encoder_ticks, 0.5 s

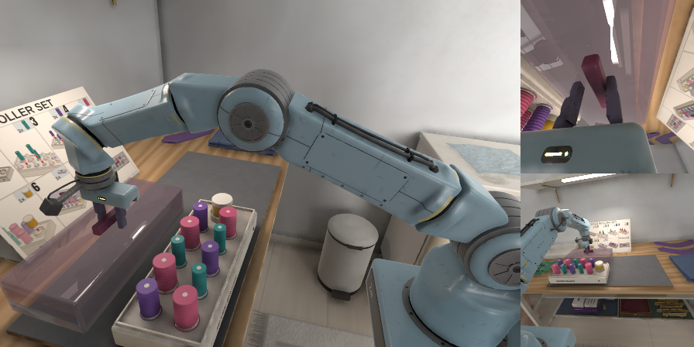R joints 1 64 -4 49 -19 79 67, 754 -25 102, 0 0 -100, 100 -5 0, 35. Torso joints 526. Base. Camera 364 413 523, 13 -86 -50, -98 -19 7
2054,2771,2001,2608,1837,2951,2805,35,526,0,0,2048

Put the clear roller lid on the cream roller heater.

2054,2771,2001,2609,1837,2951,2806,0,526,0,0,2048
